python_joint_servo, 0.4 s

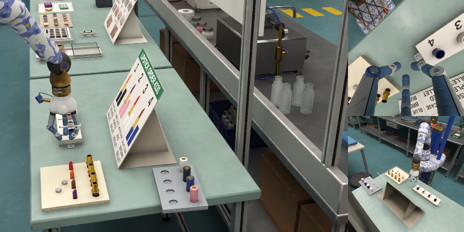R joints -13 28 8 117 -6 35 0, 441 138 70, 0 1 -100, 91 42 0, 26, tips 0 -21 147, 18 10 146, -18 10 147. Torso joints 587. Base. Camera 418 -1474 883, 22 88 -43, 97 -24 0
arm.servo_j([-0.223, 0.496, 0.144, 2.045, -0.108, 0.607, 0.006])
arm.gripper.move(0.026)
arm.move_thumb(0.000, -0.021, 0.147)
arm.move_index(0.018, 0.010, 0.146)
arm.move_middle(-0.018, 0.010, 0.147)
torso.move(0.587)
base.move(0.000, 0.000, 0.000)

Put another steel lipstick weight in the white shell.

arm.servo_j([0.055, 0.433, 0.173, 2.169, -0.139, 0.548, -0.379])
arm.move_thumb(0.000, -0.020, 0.146)
arm.move_middle(-0.018, 0.011, 0.146)
